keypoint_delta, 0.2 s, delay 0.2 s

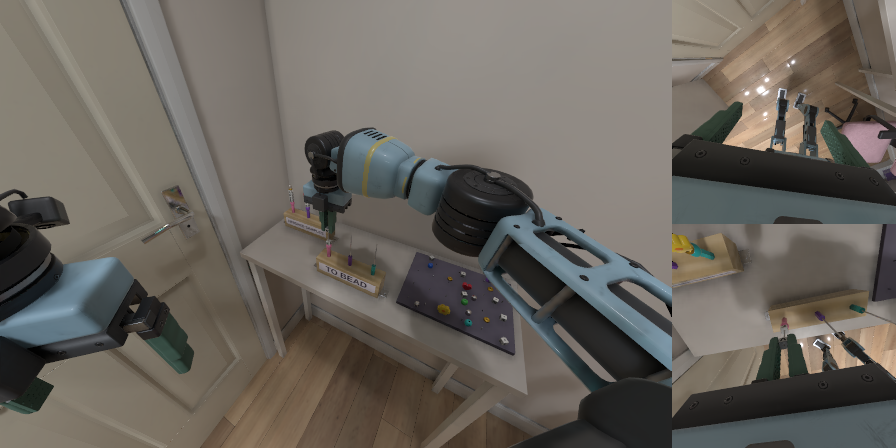R -21 366 482, 0 100 0, 88 0 -47, 11. L -210 238 84, 0 100 0, 97 0 26, 110. Base. Camera 1335, 0 60 80, 100 0 0

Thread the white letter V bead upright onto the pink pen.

R500511500504501498496501502
